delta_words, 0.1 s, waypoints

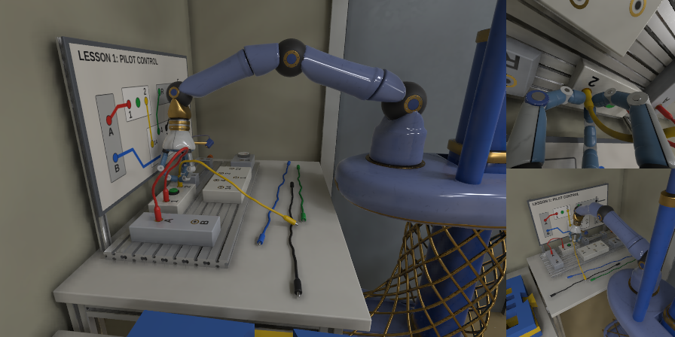R -219 302 772, -3 97 -25, -12 -25 -96, 9, tips 0 -17 134, 9 5 132, -9 4 131. Base. Camera 378, 0 32 95, 100 1 0

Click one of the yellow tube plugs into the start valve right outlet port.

R right 0 tipaway 0 open 33t500487500i518509501m483511501 B500500500
